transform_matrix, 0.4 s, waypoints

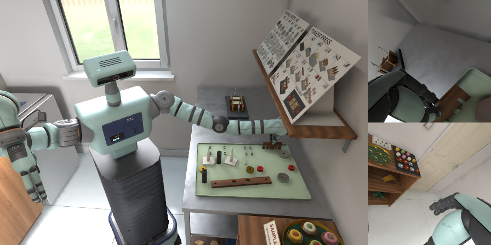R 456 -326 436, 0 0 -100, 100 0 0, 81, tips 13 -10 103, 18 89 104, 3 90 105. L 431 692 55, 1 -1 -100, 79 -61 1, 1, tips 13 -31 104, 19 -44 106, 5 -44 104. Base. Camera 989 -219 874, -70 43 -57, 55 83 -4
right matrix: 0.000 1.000 -0.004 0.456 1.000 0.000 -0.002 -0.326 -0.002 -0.004 -1.000 0.436; gripper: 0.081; thumb: 0.013 -0.010 0.103; index: 0.018 0.089 0.104; middle: 0.003 0.090 0.105
left matrix: 0.614 0.789 0.006 0.431 0.789 -0.614 -0.006 0.692 -0.001 0.009 -1.000 0.055; gripper: 0.001; thumb: 0.013 -0.031 0.104; index: 0.019 -0.044 0.106; middle: 0.005 -0.044 0.104
base: 0.000 0.000 0.000

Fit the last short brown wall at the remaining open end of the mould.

right matrix: 0.000 1.000 -0.003 0.456 1.000 0.000 -0.003 -0.326 -0.003 -0.003 -1.000 0.436
left matrix: 0.614 0.789 0.003 0.431 0.789 -0.614 -0.002 0.691 0.000 0.004 -1.000 0.065; gripper: 0.000; thumb: 0.016 -0.050 0.096; index: 0.017 -0.032 0.101; middle: 0.004 -0.036 0.101
